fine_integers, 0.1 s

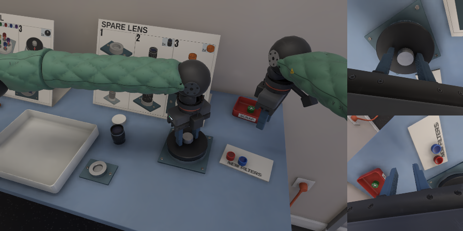R 880 -152 109, 0 0 -100, -98 21 0, 32. L 762 33 58, 0 0 -100, 85 -53 0, 45. Camera 328 -138 585, 65 33 -69, 46 -89 1
87997,-15236,10936,-19744,24420,6,3242,76222,3279,5810,-27449,-15271,25,4547

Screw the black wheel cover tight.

88012,-15227,10920,-19755,24422,2,3242,76237,3239,5903,-23063,-21321,27,4547
